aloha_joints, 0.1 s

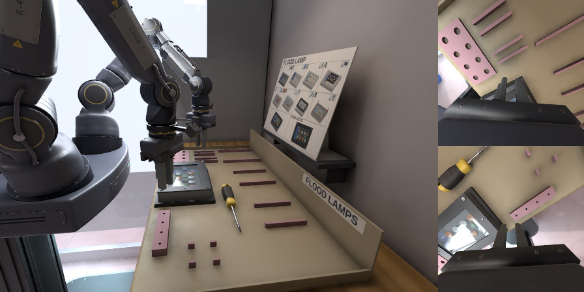R joints -24 23 -12 132 -28 33 68, 318 -151 108, 0 0 -100, -51 -86 0, 18. L joints 14 35 26 110 -46 52 -83, 433 176 108, 0 0 -100, 82 -57 0, 17. Torso joints 531. Base. Camera 369 -672 365, 15 94 -30, 99 -15 2
[0.246, 0.615, 0.460, 1.912, -0.810, 0.904, -1.442, 0.16, -0.422, 0.401, -0.206, 2.302, -0.480, 0.580, 1.183, 0.16, 0.531, 0.000, 0.000, 0.000]

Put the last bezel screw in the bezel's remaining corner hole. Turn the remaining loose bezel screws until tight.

[0.374, 0.544, 0.474, 1.905, -0.769, 0.922, -1.487, 0.52, -0.209, 0.322, -0.144, 2.255, -0.512, 0.658, 0.677, 0.49, 0.531, 0.000, 0.000, 0.000]
